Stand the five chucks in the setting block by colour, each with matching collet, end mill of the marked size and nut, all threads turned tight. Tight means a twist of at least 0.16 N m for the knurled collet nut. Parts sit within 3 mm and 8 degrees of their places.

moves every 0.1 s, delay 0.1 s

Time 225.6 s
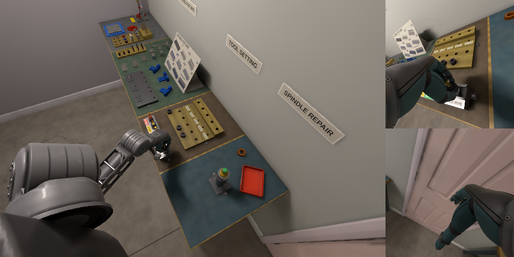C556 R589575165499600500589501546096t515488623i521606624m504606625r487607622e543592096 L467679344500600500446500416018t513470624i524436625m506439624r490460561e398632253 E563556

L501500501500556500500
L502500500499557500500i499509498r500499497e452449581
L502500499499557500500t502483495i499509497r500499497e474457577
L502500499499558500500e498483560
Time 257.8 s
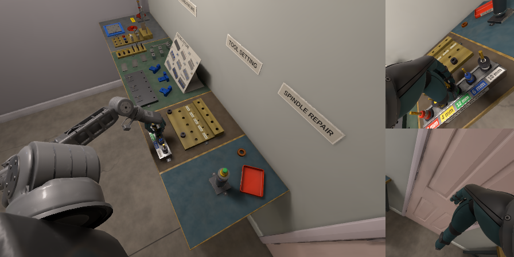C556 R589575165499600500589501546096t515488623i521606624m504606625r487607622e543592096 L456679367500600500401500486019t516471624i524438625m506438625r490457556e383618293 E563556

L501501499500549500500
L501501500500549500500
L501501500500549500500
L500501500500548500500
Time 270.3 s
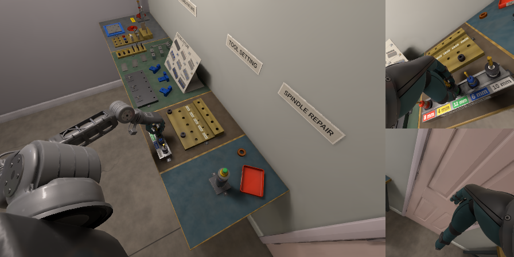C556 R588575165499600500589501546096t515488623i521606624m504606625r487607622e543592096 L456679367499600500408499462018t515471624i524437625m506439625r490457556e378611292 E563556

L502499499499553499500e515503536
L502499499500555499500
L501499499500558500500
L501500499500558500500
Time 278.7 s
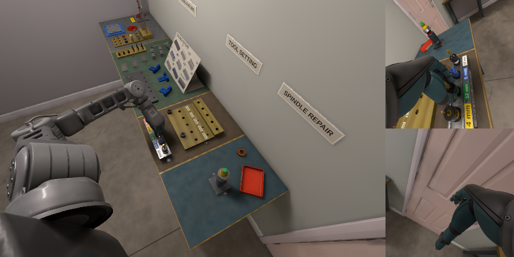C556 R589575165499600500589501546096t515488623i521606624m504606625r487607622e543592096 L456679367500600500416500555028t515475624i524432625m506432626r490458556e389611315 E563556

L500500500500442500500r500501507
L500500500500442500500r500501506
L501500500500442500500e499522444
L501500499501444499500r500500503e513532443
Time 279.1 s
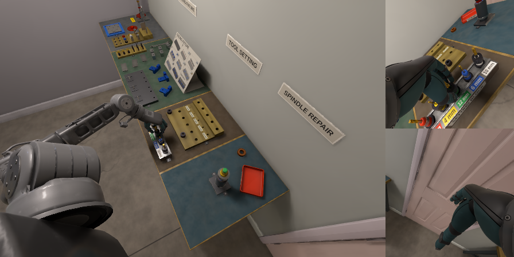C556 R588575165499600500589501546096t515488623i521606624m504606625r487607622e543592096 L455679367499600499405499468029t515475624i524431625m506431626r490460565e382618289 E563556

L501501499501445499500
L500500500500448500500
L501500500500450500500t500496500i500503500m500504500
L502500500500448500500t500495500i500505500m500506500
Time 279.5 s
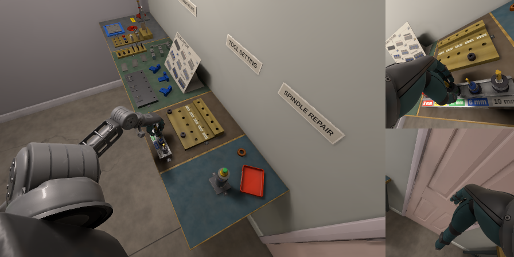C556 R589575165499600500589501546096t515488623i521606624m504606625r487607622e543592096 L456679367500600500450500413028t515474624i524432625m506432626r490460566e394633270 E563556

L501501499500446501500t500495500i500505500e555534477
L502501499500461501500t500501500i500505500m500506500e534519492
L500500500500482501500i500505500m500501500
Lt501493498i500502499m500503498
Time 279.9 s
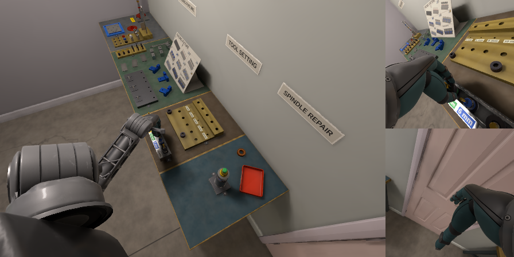C556 R588575165499600500589501546096t515488623i521606624m504606625r487607622e543592096 L456679367500600500501500400022t514474625i524437626m506437626r490460566e409642265 E563556

Lt502485496i499504498m500505497r500500497
Li499505498m500506497
Lt501488497
L500500501500501500500t501488497i499507498m500507497r500500497
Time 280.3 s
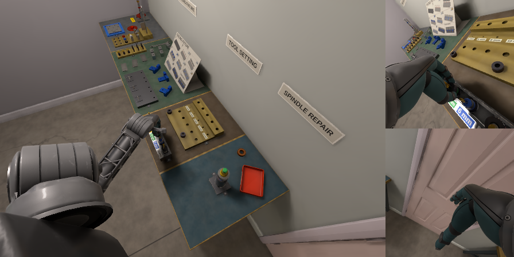C556 R589575165499600500589501546096t515488623i521606624m504606625r487607622e543592096 L456679367500600500501500400019t515471624i524437625m506437625r490460563e409642265 E563556

L500500501500518500500t502480494i498510497m499511496
L500500501500539500500t503474491i497513496m499513495r500500497
L499500500500553500500t503473490m499513494r500499497
L500500500500556500500t503469487i498515494m500515493
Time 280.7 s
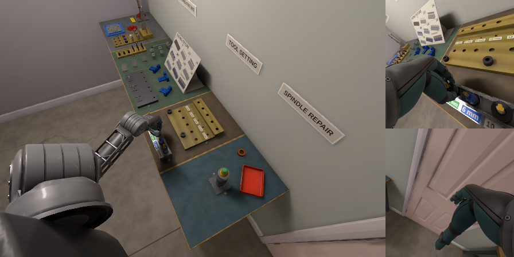C556 R589575165499600500589501546096t515488623i521606624m504606625r487607622e543592096 L456679367499600500458500409018t515470624i523438625m506438625r490459560e393632271 E563556

L501500500500554500500t504465485i498517493m500516492r500499497
L501500501500552499500t503466485e467450553
L501500500499551499500r500499498
L500500500499552499500e502485541
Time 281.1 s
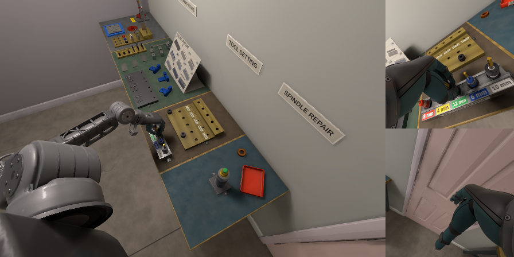C556 R589575165499600500589501546096t515488623i521606624m504606625r487607622e543592096 L456679367499600500412500452017t515470624i525439625m507438625r490458557e380615286 E563556

L500500500499553500500e515502536
L501500500500555499500
L501500500500557500500
L500500500500558500500
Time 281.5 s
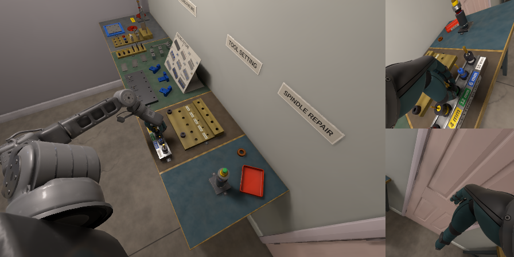C556 R588575165499600500589501546096t515488623i521606624m504606625r487607622e543592096 L456680367500600500406500534017t515470624i525439625m507438625r490458556e384611308 E563556

L500499500499555500500t502476491i497511496m499511495
L500499500499543500500t500494499i499503499m500503499
L500499501500526501500t500502500i500499500m500499500
L500500500500503501500t500504500i501497500m500497500
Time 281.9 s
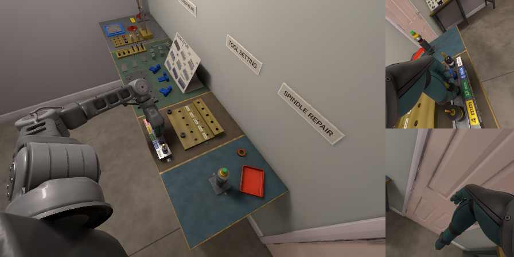C556 R589575165499600500589501546096t515488623i521606624m504606625r487607622e543592096 L456679367500600500439500579019t515471624i524437625m507437625r490458556e391607321 E563556

L500500500500482500500t500505500i500495500m500494500r500500501e490504486
L500501499500461500500i499494500m500494500r500501505
L499501499500449500500t500502500i499496500m500496500r500502506
L500501499500443500500m500499500r500502507
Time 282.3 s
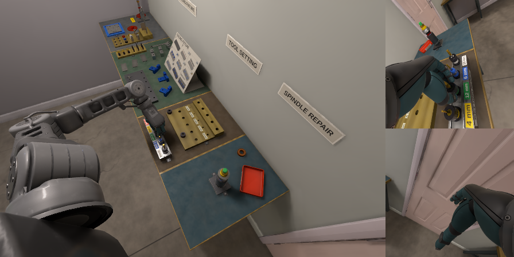C556 R589575165499600500589501546096t515488623i521606624m504606625r487607622e543592096 L456679367500600500412500548030t515476624i524431625m507431625r490459560e386610312 E563556

L500500500500442500500r500501505e486523441
L500500500500442500500
L500500499500442500500e497520445
L500500500501444500500r500500501
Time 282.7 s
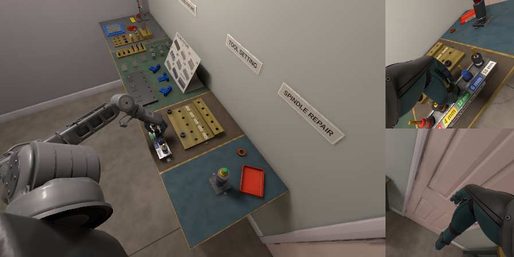C556 R589575165499600500589501546096t515488623i521606624m504606625r487607622e543592096 L456679367499600499405499470030t515476624i524431625m507431625r490460565e382618290 E563556

L501500500501445499500e517531450
L502500499501447499500
L501500499500448500500t500497500i500503500m500504500e541540459
L501500500500447501500t500495500i500504500m500505500
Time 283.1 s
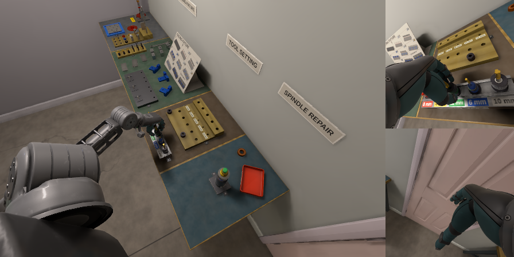C556 R589574165499600500589501546096t515488623i521606624m504606625r487607622e543592096 L456679367500600500450500414029t515475624i524431625m507431625r490460566e393631271 E563556

L501501500500445501500m500505500e554536477
L502501499500460500500t500496500i500504500m500505500e535522491
L500500500500481500500t500501500i500504500m500501500
Li500504500
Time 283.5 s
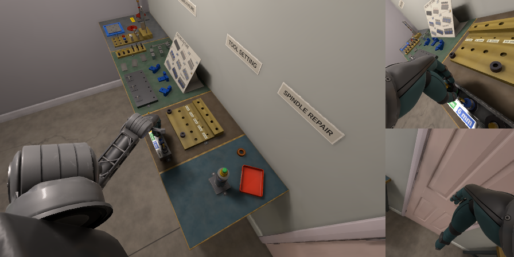C556 R588575165499600500589501546096t515488623i521606624m504606625r487607622e543592096 L456679367501600500501500400022t515473625i524436625m507436626r490460566e407641266 E563556

Li500504500
Lt501488498i499504499m499506498r500500499
Lt503475492i498510496m499513495r500500497
Lt503473491i498511496m499513495
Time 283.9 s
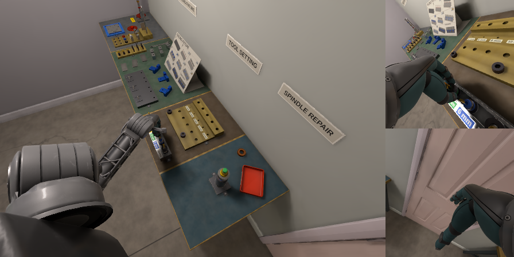C556 R589575165499600500589501546096t515488623i521606624m504606625r487607622e543592096 L456679367500600500501500400019t515471624i524438625m506437625r490460565e407641266 E563556

L499501500i498512496m500513495r500500497
L499501500t502475491r500500497
hold
Lm499513494r500500497
Lt503472489i497514495m499515493r500499497
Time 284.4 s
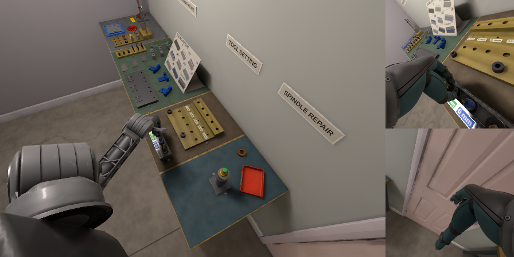C556 R589575165499600500589501546096t515488623i521606624m504606625r487607622e543592096 L456679367500600500501500400018t515470624i524438625m507437625r490460561e407641266 E563556

Lt503468487i497516494m499517492
L500501499500508501500t504465484i497517493m499518491r500499498
L500501499500529501500r500499498
L499501500500548500500
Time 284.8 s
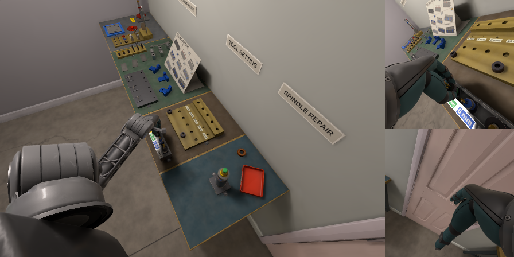C556 R589575165499600500589501546096t515488623i521606624m504606625r487607622e543592096 L456679367500600500494500400017t515470624i525439625m507437625r490459558e402638267 E563556

L499501500499555500500t504466485r500499499
L499501499499554500500
L500501499499551500500
L499501499499549499500e476451551
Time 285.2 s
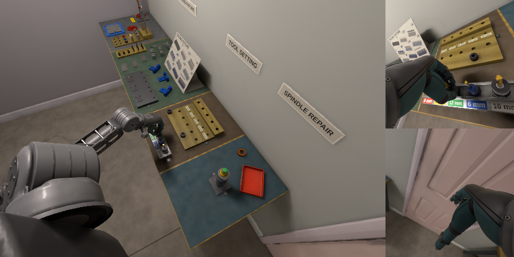C556 R589575165499600500589501546096t515488623i521606624m504606625r487607622e543592096 L456679366499600500429499430017t514470624i525439625m507437625r490458556e379616285 E563556

L499501500499549500500e493471544
L499501500500550500500e510500532
L499501500500552500500e520516528
L500501499499555499500
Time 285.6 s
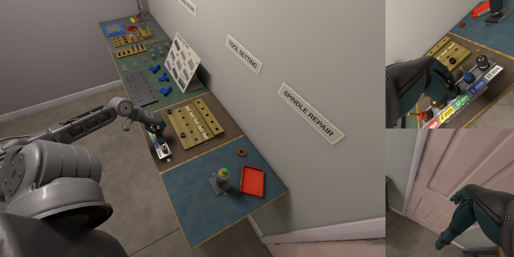C556 R589575165499600500589501546096t515488623i521606624m504606625r487607622e543592096 L456679367499600500401499490017t514470624i525439625m507437625r490457556e381612299 E563556

L500501500499558500500
L499501500499559500500t506465484i496516494r500499499
L499500500500552500500t503480493i497509497m499511496
L499500500500540501500t499498500i500501500m500501500r500501500
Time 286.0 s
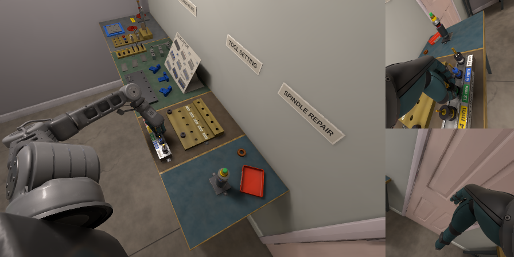C556 R589575165499600500589501546096t515488623i521606624m504606625r487607622e543592096 L456679367500600500423500563017t517470624i525438625m507438625r490457556e389609318 E563556

L499501499500522501500t496502500i501500499m501497500r500501501
L499501500500499501500t495504500i501498500m501495500
L501501500500477500500t496506500i500494500m500494500r500500502
L501500500500458500500i499493500m500495499r500501505e481511466
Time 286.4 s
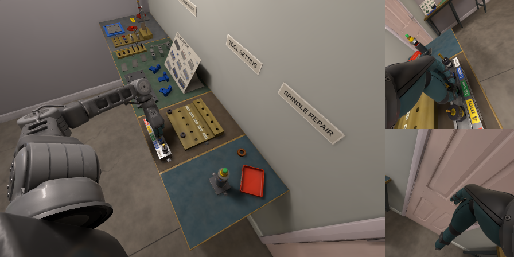C556 R589575165499600500589501546096t515488623i521606624m504606625r487607622e543592096 L455679367500600500440500580022t516473624i525437625m507434625r490458556e392607322 E563556

L500500499500447500500t500502500i499496500m500498500r500501505
L499500500500443500500r500501506
L500500500501442499500t501499500r500501505e486520442
L500500500501442500500i499500500e494524440
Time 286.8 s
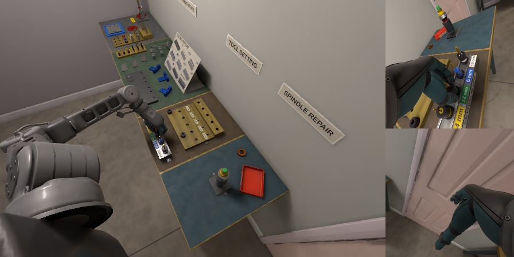C556 R589575165499600500589501546096t515488623i521606624m504606625r487607622e543592096 L455680367499600500403499526031t514476624i524431625m507430625r490459562e384612305 E563556

L500500499500442500500
L501500500500444500500r500500501e509525449
L501499500501445499500
L502500500501447499500
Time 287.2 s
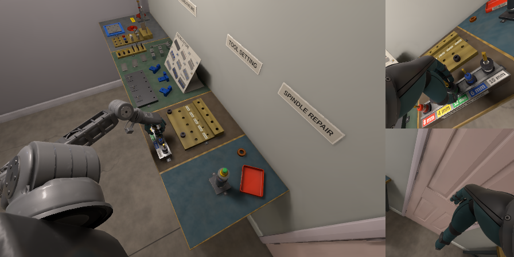C556 R588575165499600500589501546096t515488623i521606624m504606625r487607622e543592096 L455680367499600499419499441030t515476625i523431625m507431625r490460566e386625278 E563556

L501500500501448500500t500494500i500504500m499505500e543539460
L500501500500447501500
L501501499500447501500i500504500m500506500e552533479
L501500499500464500500t500500499i500504500m500505500
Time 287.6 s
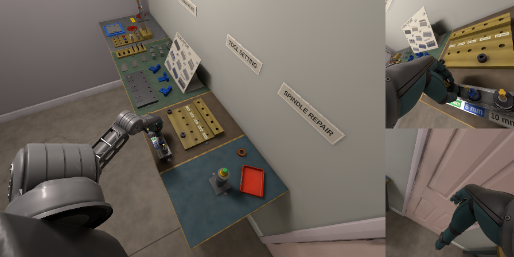C556 R589575165499600500589501546096t515488623i521606624m504606625r487607622e543592096 L456680367500600500479500402022t515471625i524434625m506435625r490460566e406640265 E563556

Lt501494499i500502500m500503499e510506501
Lt502480494i499507498m499509496r500500498
L500501500500500501500t503467487i498513495m499514493r500500497
Lt504465484i498516494m499516492
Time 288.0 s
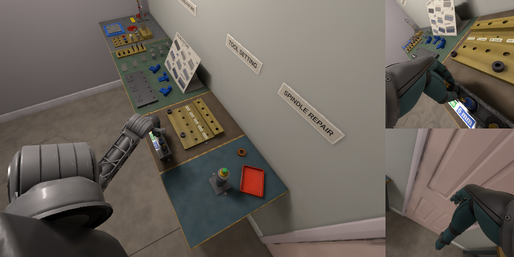C556 R589575165499600500589501546096t515488623i521606624m504606625r487607622e543592096 L456679366500600500501500400018t515469624i524436625m506437625r490460565e408641265 E563556

Lt504466484i497517493m500517491r500500497
Li497517494r500500497
L500500501500512500500m500517492
L500499502499534500500r500499497
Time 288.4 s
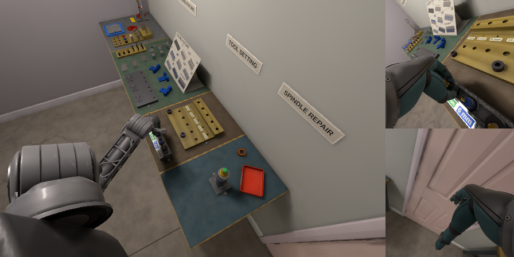C556 R589575165499600500589501546096t515488623i521606624m504606625r487607622e543592096 L456680366500600500500500400017t516468624i524436625m507437625r490460561e407641265 E563556

L500499502499550500500
L501499502500554500500
L503499501500548499500t497466484i498518493m499514493r500499497
L503498501500535499500
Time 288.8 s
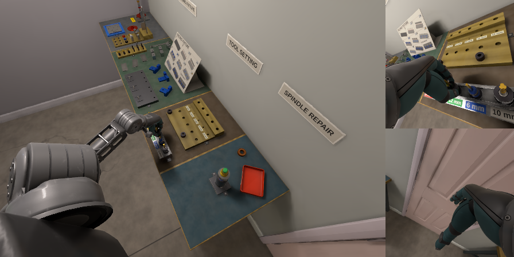C556 R589575165499600500589501546096t515488623i521606624m504606625r487607622e543592096 L455680367499600500447499415016t523468624i523435625m506440624r490459559e388627275 E563556

L503498501500524499500t492466484i498519493m500512494
L502498501500518499500t491467484m501511494r500499499
L503498501500517499500t490467484e492483519
L503498500500517499500
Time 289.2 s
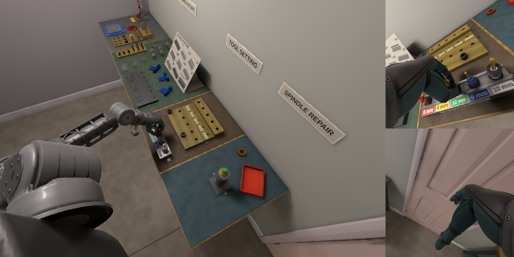C556 R588575165499600500589501546096t515488623i521606624m504606625r487607622e543592096 L455680367499600500417499444015t521468624i524434625m504442624r490457556e379614288 E563556

L504498500500517499500t492467485m501510495
L504498499500517499500
L501500500500496500500
hold
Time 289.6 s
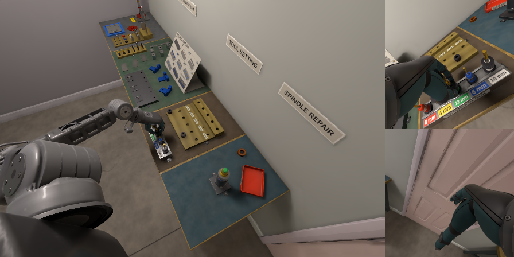C556 R588575165499600500589501546096t515488623i521606624m504606625r487607622e543592096 L455679368500600501407500462014t517467624i523434625m505443624r490457556e378610292 E563556

Lt503469486i497523492m500509496
Lt514480491i497519494m500509496
Lm500513493
Li498515494m499515492
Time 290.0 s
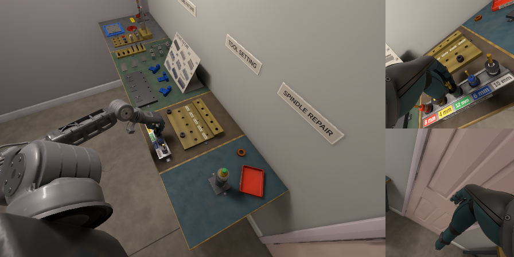C556 R589575165499600500589501546096t515488623i521606624m504606625r487607622e543592096 L456679368500600501412500453000t506448616i523441624m506443624r490457556e378611291 E563556

L499500499500500500500t512485493i498517494m498516492
Lm498517492
Lt512484492
Lt511484492i497516493m498518491
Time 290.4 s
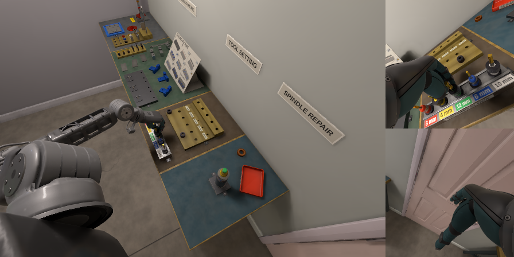C556 R589575165499600500589501546096t515488623i521606624m504606625r487607622e543592096 L456679369501600502412501453000t508447617i524443625m510442625r490457556e378611291 E563556

Lt510483492i496517493m495518491
hold
Lt509491496i497512495m497514493r500501501
Lt508510503i500499499m504501497r500501505
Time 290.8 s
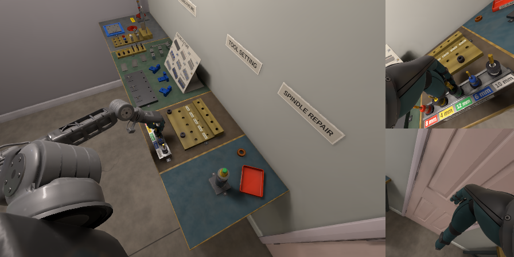C556 R589575165499600500589501546096t515488623i521606624m504606625r487607622e543592096 L457679368501600501412501453000t507447618i523443625m501442626r490457556e378611291 E563556

Lt506527505i501489500m503491499r501504507
L497502497t505532506i501487500m501488500r500502507
Lt505536507i500488501r500501506
Lt507537508i500495501
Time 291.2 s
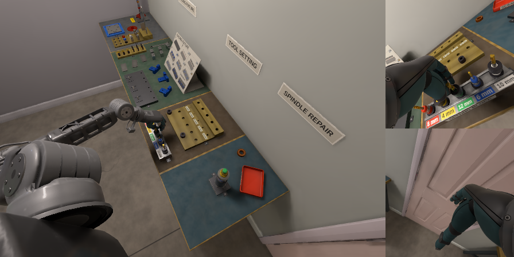C556 R589575165499600500589501546096t515488623i521606624m504606625r487607622e543592096 L457678369501600502412502453003t509453617i524435625m505435625r490460562e378611291 E563556

Lt511534506
L500502498500498500500t507510502m500500499
L499500499499488501500t500493500e507517482
L496501496499474501500t497487500e514531465
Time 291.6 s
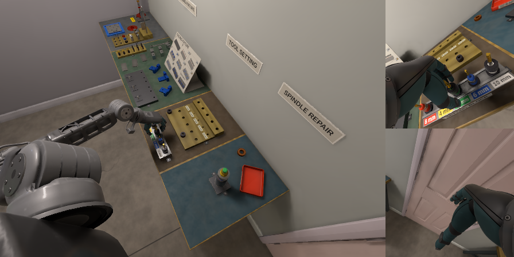C556 R589575165499600500589501546096t515488623i521606624m504606625r487607622e543592096 L456679368500600501412501453046t518490625i524430626m506429626r490460566e378611291 E563556

L497502495499464500500t497489499e521537458
L497501497500462500500e526536460
L499500498500462500500e530533468
L500500498500463500500t500499500e528527476
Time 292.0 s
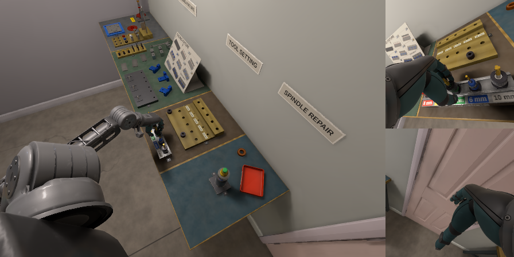C556 R589575165499600500589501546096t515488623i521606624m504606625r487607622e543592096 L455680367500600500444499417032t515477624i524430626m506430625r490460566e389628273 E563556

L499499499500474500500e517516488
L499499500500488501500
hold
Lt500497500i500502499m500503500
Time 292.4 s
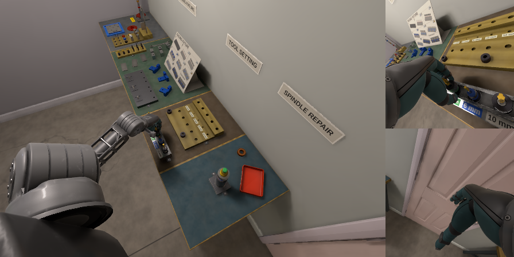C556 R588575165499600500589501546096t515488623i521606624m504606625r487607622e543592096 L454679366499600499471499404032t515476624i524429626m506430625r490460566e393632270 E563556

Lt500496500m500504500
Lt500496500m500504500
Lt500496500i499500500m500504500
Lt500496500i500499500m500504500
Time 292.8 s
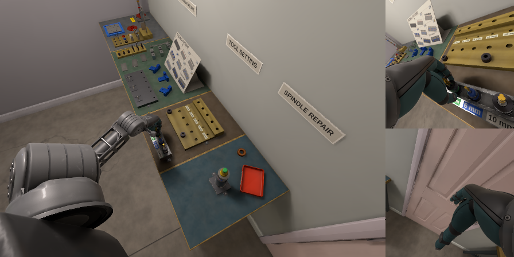C556 R589574165499600500589501546096t515488623i521606624m504606625r487607622e543591096 L455679366499600499471499404025t515472624i524430625m506434625r490460566e393632270 E563556

Lt500496500m500504500
Lt500496500m500499500
Lt500497500
Lt500496500
Lt500494498i499504500m500505499r500500499
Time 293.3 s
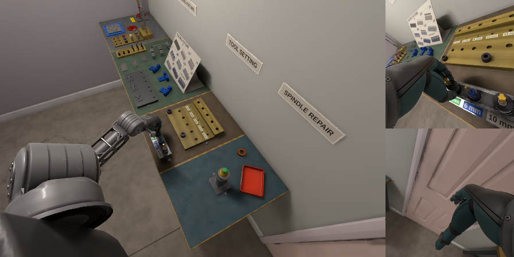C556 R589574165499600500589501546096t515488623i521606624m504606625r487607622e543591096 L455679366499600499471499404021t515468624i524429625m506435625r490460566e393632270 E563556

Lt501486495i499508498m500509497r500500497
Lt502484494i499509498m500510497
Lt502481493i499510498m500509497r500500497
Lt502478491i498512497m500509496r500500497
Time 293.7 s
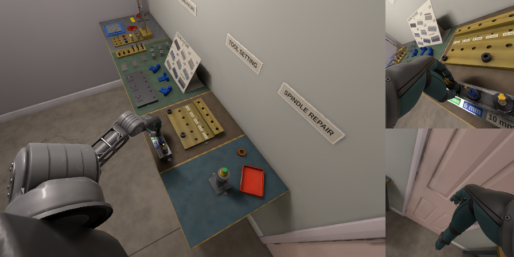C556 R589574165499600500589501546096t515488623i521606624m504606625r487607622e543591096 L454679366499600499471499404016t515465624i524430625m506438624r490460563e393632270 E563556

hold
Lt503478491i498514496m500509496r500500497
Lr500499497
Lt506476490i498515496m499511496
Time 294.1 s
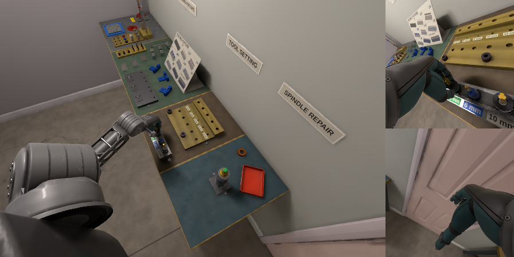C556 R589575165499600500589501546096t515488623i521606624m504606625r487607622e543591096 L454679366499600499471499404014t513463623i524431625m506439624r490460560e393632270 E563556

L501500500500504500500t507471487i498518495m499513495r500499497
L501500500500515499500t507470485i498519494m499513494r500499498
L502500500500525499500t508469485i498520494
L503500500500529499500i497523493m501503499r500499499
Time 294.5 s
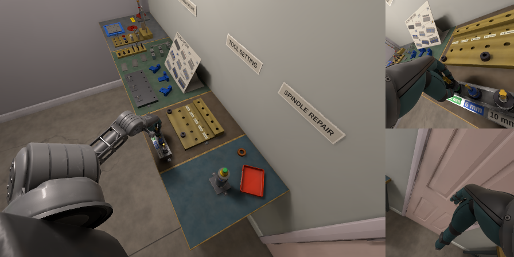C556 R589574165499600500589501546096t515488623i521606624m504606625r487607622e543591096 L454679366499600499464499407008t513461623i524430625m505447621r490458557e391629272 E563556

L504500500500529500500t508470485i497524492m501498502r500499499e480476522
L504500499499529500500e491487516
L502500499500496500500t506469484i497526491m500499501e502503497
Lt509474487i497525492m499508496e503505492
